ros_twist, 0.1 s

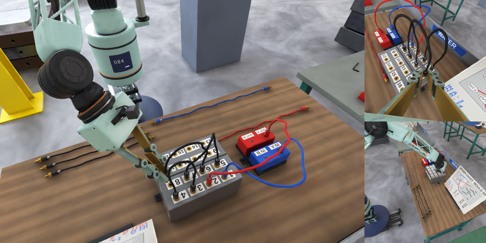R 1048 -59 185, 40 39 -83, 72 -69 2, 14. Base. Camera 1355 -116 721, -63 26 -73, 41 91 -3

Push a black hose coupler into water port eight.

twist: {linear: {x: -0.002, y: 0.010, z: -0.033}, angular: {x: 0.06, y: -0.03, z: -0.02}}
gripper: {position: 0.000}
cmd_vel: {linear: {x: 0.000, y: 0.000}, angular: {z: 0.00}}
